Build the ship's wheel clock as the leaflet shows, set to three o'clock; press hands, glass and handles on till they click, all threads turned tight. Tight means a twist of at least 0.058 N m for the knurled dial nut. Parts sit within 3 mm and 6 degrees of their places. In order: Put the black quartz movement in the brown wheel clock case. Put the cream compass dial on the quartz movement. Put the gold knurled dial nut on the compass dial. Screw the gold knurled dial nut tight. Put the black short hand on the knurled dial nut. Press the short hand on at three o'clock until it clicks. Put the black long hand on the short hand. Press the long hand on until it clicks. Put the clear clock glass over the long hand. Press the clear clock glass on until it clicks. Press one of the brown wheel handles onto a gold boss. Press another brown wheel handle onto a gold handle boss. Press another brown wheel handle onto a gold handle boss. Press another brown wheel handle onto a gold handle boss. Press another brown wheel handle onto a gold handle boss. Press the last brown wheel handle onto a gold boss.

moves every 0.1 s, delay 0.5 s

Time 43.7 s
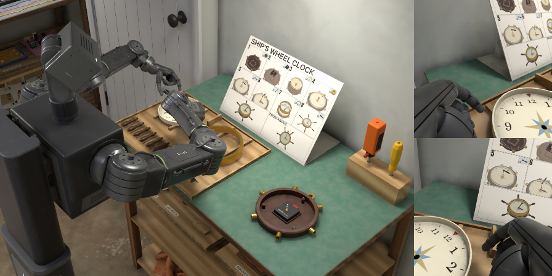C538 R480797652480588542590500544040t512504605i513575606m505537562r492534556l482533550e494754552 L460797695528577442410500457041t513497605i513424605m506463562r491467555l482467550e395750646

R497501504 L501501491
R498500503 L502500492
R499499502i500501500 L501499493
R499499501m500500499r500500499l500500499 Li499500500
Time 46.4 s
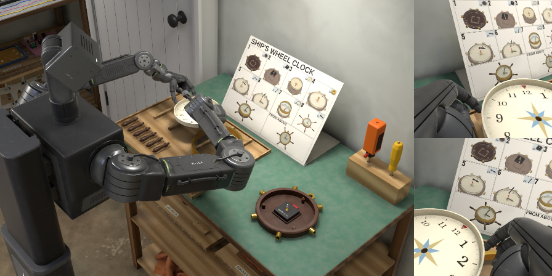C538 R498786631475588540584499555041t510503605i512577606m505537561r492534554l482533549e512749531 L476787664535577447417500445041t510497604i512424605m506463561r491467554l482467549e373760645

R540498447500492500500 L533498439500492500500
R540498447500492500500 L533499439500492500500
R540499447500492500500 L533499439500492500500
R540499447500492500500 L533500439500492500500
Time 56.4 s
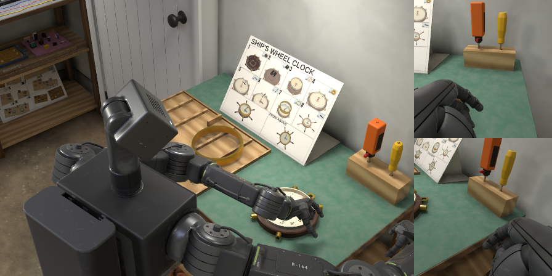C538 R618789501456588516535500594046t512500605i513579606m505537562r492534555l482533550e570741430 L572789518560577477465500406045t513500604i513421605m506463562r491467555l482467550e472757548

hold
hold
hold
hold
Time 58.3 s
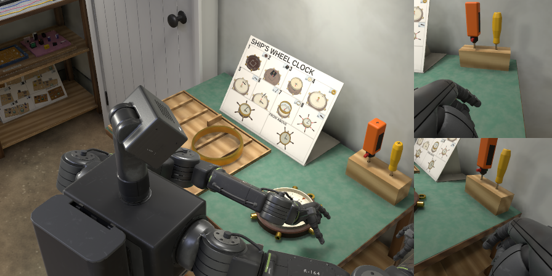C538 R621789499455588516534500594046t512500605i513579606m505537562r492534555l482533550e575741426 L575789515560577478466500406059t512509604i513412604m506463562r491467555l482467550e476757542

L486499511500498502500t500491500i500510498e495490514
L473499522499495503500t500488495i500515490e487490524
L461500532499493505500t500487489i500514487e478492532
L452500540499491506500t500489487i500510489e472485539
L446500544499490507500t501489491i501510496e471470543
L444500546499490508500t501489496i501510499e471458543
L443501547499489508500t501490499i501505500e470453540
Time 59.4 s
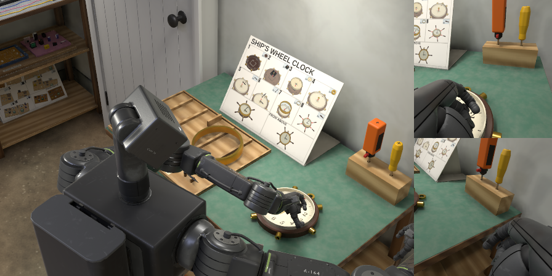C538 R621789499455588516534500594046t512500605i513579606m505537562r492534555l482533550e575741426 L561789527557580483475497403029t513490592i513434592m506463562r491467555l482467550e467752555

L443500548498489509500t500499499i500502499e466450516
L443500548498489508500t501496498i501505498m500500498r500499499l501500499e461464515
L443500548498489508500t501498500i500499500m499500500r500499500l501500500e455477515
L443500548499489508500i500498501e452485514
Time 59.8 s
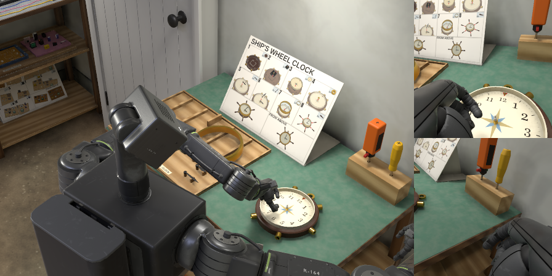C538 R621789499455588516534500594046t512500605i513579606m505537562r492534555l482533550e575741426 L544790541553584488486494401018t514482591i514441592m506463562r491467555l482467550e457737567

L443501548499490509500m500500501r500500501l500500501e451490512
L443501547499489509500e450493510
L444501547499490508500e451494507
L444501547498489508500e452494504
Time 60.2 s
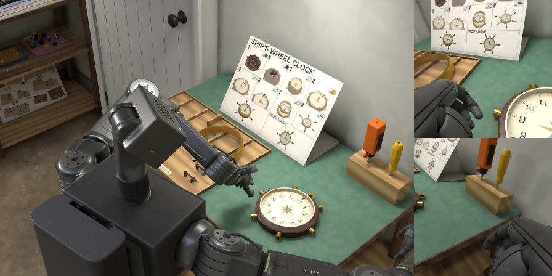C538 R621789499455588516533500594046t512500605i513579606m505537562r492534555l482533550e575741426 L526791556547588492498492400015t514481590i514443591m506463562r491466555l482467550e446721573

L444501547499489508500
L443501547499489508500
L444500547499489508500
L444501547499489507500
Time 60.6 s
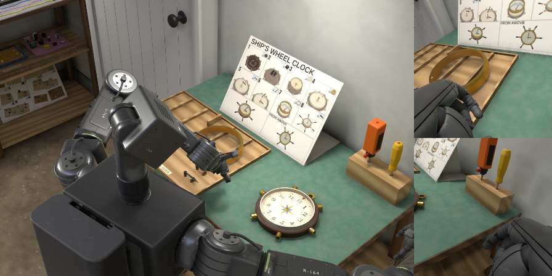C538 R621789499455588516534500594046t512500605i513579606m505537562r492534555l482533550e575741426 L508791571540591495510491401014t514479591i514441592m505463562r491466556l482467550e430717577

L444501547499490507500
L444501547499490507500
L444501547499490508500e468502493
L444501547499489508500e473501493
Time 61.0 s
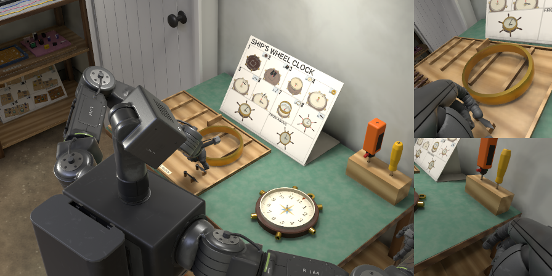C538 R621789499455588516534500594046t512500605i513579606m505537562r492534555l482533550e575741426 L491791586533594498522490403014t514479591i514441592m505463562r491466556l482467550e415716578

L444501547499489508500e476501493
L444501547499489508500e480504494
L444501547499489508500e482503494
L444501546499489507500e488503496
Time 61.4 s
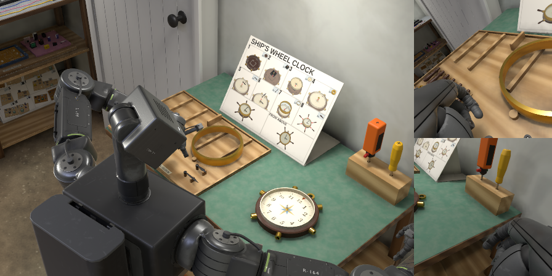C538 R621789499455588516534500594046t512500605i513579606m505537562r492534555l482533550e575741426 L474792601526597500533491406014t514479591i514441592m505463562r491466556l482467550e400717576

L445501547499490507500
L445501547499490507500
L445500547500490508500
L446501546500489508500
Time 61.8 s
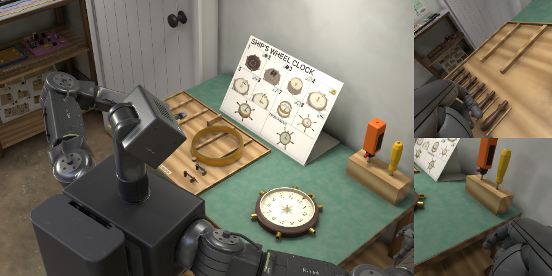C538 R621789499456588516534500594046t512500605i513579606m505537562r492534555l482533550e575741426 L456792616518598501545493411014t514479591i514441592m505463562r491466556l482467550e391718574

L450505542500490507500
L458510536500492506500
L470520525500494505500e513517506
L483528514e511520505
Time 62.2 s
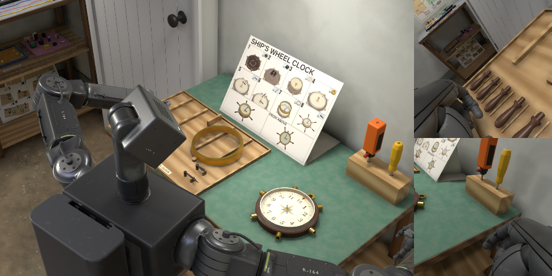C538 R621789499456588516534500594046t512500605i513579606m505537562r492534555l482533550e575741426 L441793628511599500554494416014t514479591i514441592m505463562r491466556l482467550e387719572

L492528506
L497523502
L499514500
hold
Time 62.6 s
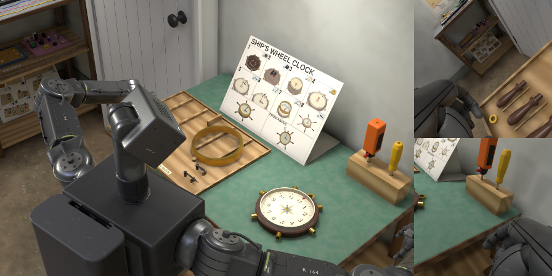C538 R621789499456588516534500594046t512500605i513579606m505537562r492534555l482533550e575741426 L422795644503600499564498423014t514479591i514441592m505463562r491466556l482467550e388721573

hold
hold
hold
hold
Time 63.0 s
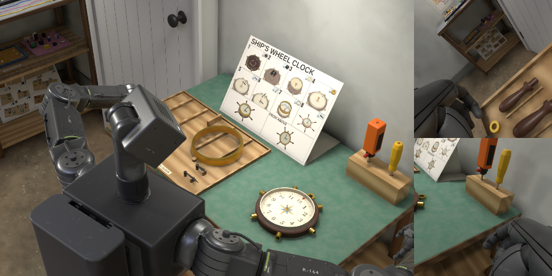C538 R621789499456588516534500594046t512500605i513579606m505537562r492534555l482533550e575741426 L418803648500600499566499425014t514479591i514441592m505463562r491466556l482467550e391727574

hold
L500499498
hold
hold
L499499499
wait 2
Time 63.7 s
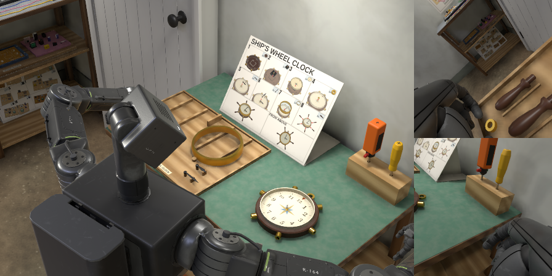C538 R621789499456588516534500594046t512500605i513579606m505537562r492534555l482533550e575741426 L418805648500600500566500425014t514479591i514441592m505463562r491466556l482467550e392728574

L495502502
L492505504
L490508506
L490510506
L492511504e503512501
L495511502
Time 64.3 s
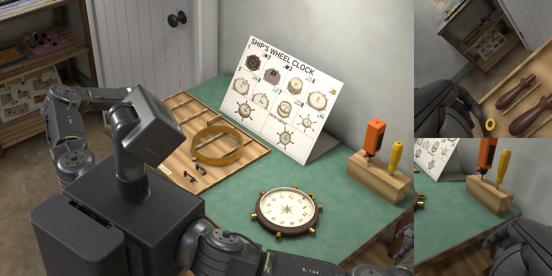C538 R621789499456588516534500594046t512500605i513579606m505537562r492534555l482533550e575741426 L418804647500600500566500425014t514479591i514441592m505463562r491466556l482467550e392728574

L497510500
L499507500
hold
hold
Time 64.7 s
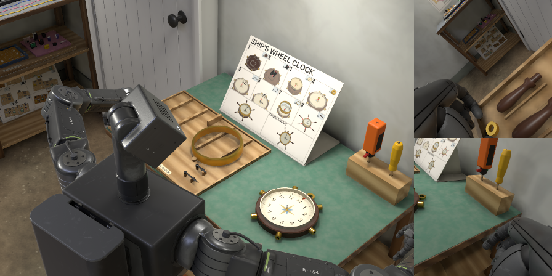C538 R621789499456588516534500594046t512500605i513579606m505537562r492534555l482533550e575741426 L415807649500600500566500425014t514479591i514441592m505463562r491466556l482467550e392729574

hold
hold
L499501499
L499502499
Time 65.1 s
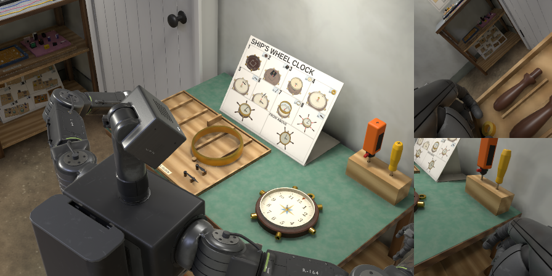C538 R621789499456588516534500594046t512500605i513579606m505537562r492534555l482533550e575741426 L414810650500600500566500425014t514479591i514441592m505463562r491466556l482467550e393732575

L499504499i499499500
L498504499
L498504500t500497500i500502501
L498504500t500495500i500504501
hold
L499503499i500504501
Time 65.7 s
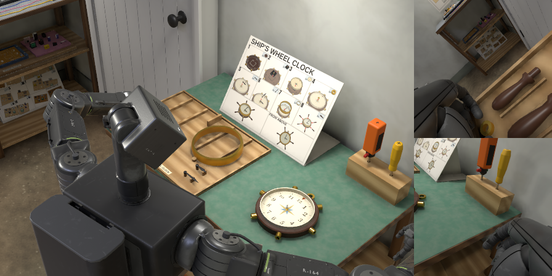C538 R621789499456588516534500594046t512500605i513579606m505537562r492534555l482533550e575741426 L415810650500600500566500425014t514479591i514442591m505463562r491466556l482467550e393732575

Li500504501
Lt500498500i500504501
L499502499t500498500i500504501
Lt500498500i500504501
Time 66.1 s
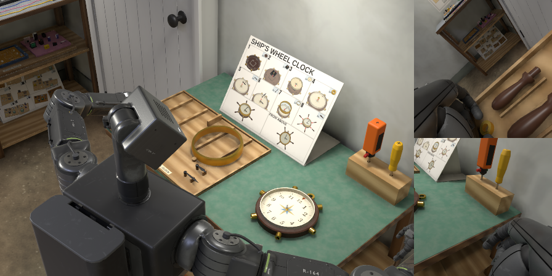C538 R621789499456588516534500594046t512500605i513579606m505537562r492534555l482533550e575741426 L414811650500600500566500425010t514477590i514444591m505463562r491466556l482467550e393732575

Lt500497500i500504501
L500502499i500505500
Lt500500499i500501499r500500499
Lt501498498i501503498m500500497r500500497l500500498
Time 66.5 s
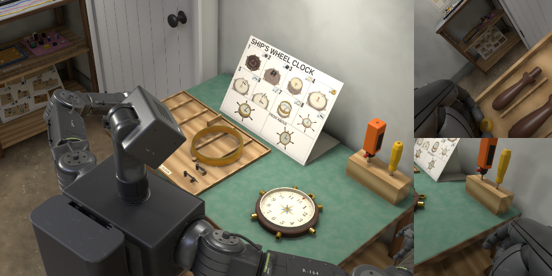C538 R621789499456588516534500594046t512500605i513579606m505537562r492534555l482533550e575741426 L414811650500600500566500425007t514474590i515447591m505463562r491466556l482467550e393732575

Ll501500498
Lt501497499i501504499
Lm500500497r500500498l501500498
hold
hold
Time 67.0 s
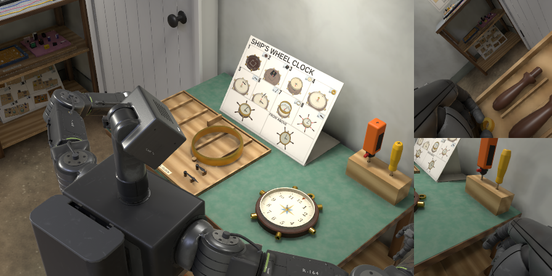C538 R621789499456588516534500594046t512500605i513579606m505537562r492534555l482533550e575741426 L414811650500600500566500425004t514473590i515449591m505463562r492466555l482467550e393732575

R494500504500500501500t500503500i500497500 L500500499t500497499m500500497r500500498l500500498
R487502510501501502500t500501500i500499500m500500499 L500498499
R475504521502502503500t500501500m500499500 L500494499
R464506531502502505500i500500499 L500489499m500499499r500499498l500499499
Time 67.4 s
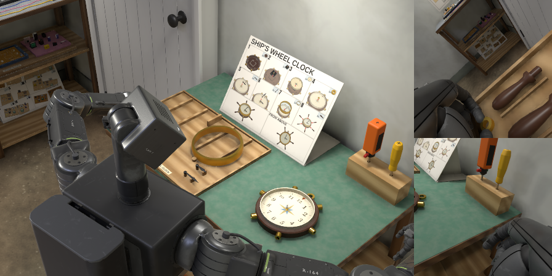C538 R621789499456588516534500594046t512500605i513579606m505537562r492534555l482533550e575741426 L414811650500600500566500425004t515473590i516450590m505463558r492466552l483467547e393732575

R455506538503503506500i500499500m500500499 L502478497500502500500t500498500i500502500r500499499
R450508542503503507500i500501500m500501500 L506468494500503500500m500500501
R448508544504503507500t500501500i500499500e500505506 L514462489500505500500m500501502r500499501l500500501
R448509545504503508500m500500501 L522462483500507500500i500503499
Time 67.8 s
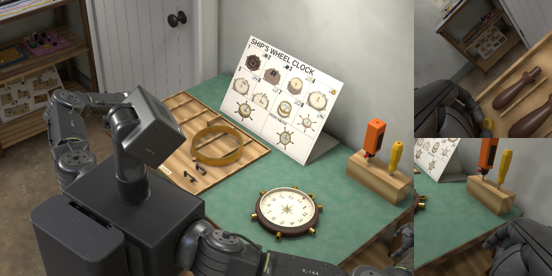C538 R619790501455588516534500594043t512501605i513577606m505537562r492534555l482533550e575741425 L414811650500600500566500425003t515473590i516450591m505463555r492466550l482467545e393732575

R448508545504504508500i500499500 L534471474500510500500r500500501
R448509545504504508500t500501500i500499500m500500499r500500499 L544481465500512500500t500497499e497488498
R448509544503504507500t501500500i500498500m500499500r500501500 L553489459500514500500i501503499
R451508541503503507500t501500500m500500499 L558493456500514500500t501496498i501504498r500500499l500500499
